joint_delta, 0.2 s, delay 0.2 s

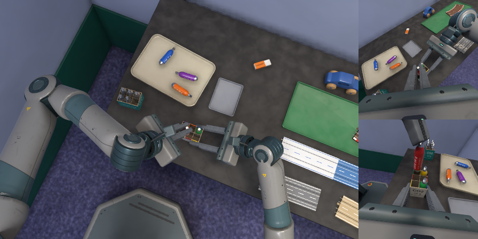R joints 29 29 -28 106 -96 82 -49, 544 -66 37, -3 79 -61, 100 4 0, 49. L joints 65 21 -67 135 -137 100 62, 526 -29 170, 53 -35 -78, -55 -83 0, 8. Torso joints 679. Camera 366 -73 1050, 20 8 -98, 38 -92 0

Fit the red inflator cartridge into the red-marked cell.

R500500500500500500500495 L497491494488496487486492
